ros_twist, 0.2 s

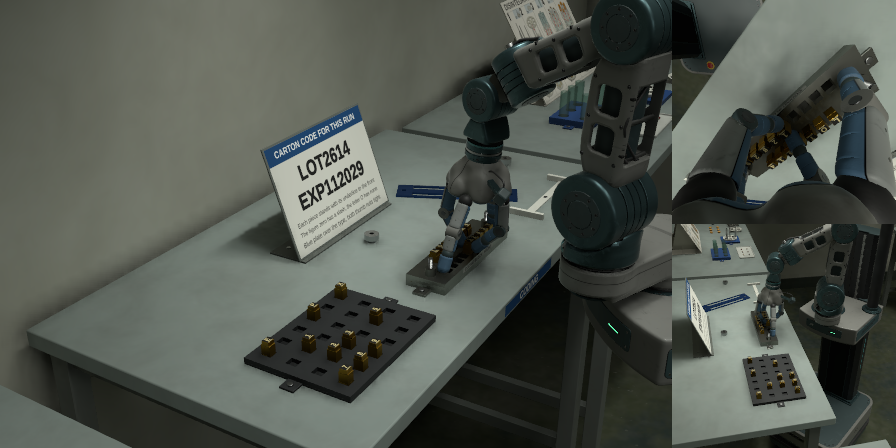R 346 -128 942, 8 -8 -99, 77 -63 11, 9, tips 0 -14 156, 97 0 156, 0 14 157, -97 0 155. Base. Camera 706 1186 1604, -9 -90 -42, -99 11 -3

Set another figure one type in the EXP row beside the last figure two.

twist: {linear: {x: -0.001, y: 0.000, z: -0.007}, angular: {x: 0.00, y: 0.00, z: 0.00}}
gripper: {position: 0.000}
thumb: {thumb_x: 0.000, thumb_y: -0.101, thumb_z: 0.055}
index: {index_x: 0.000, index_y: 0.000, index_z: 0.000}
middle: {middle_x: 0.000, middle_y: 0.175, middle_z: 0.125}
ring: {ring_x: 0.000, ring_y: 0.000, ring_z: 0.000}
cmd_vel: {linear: {x: 0.000, y: 0.000}, angular: {z: 0.00}}
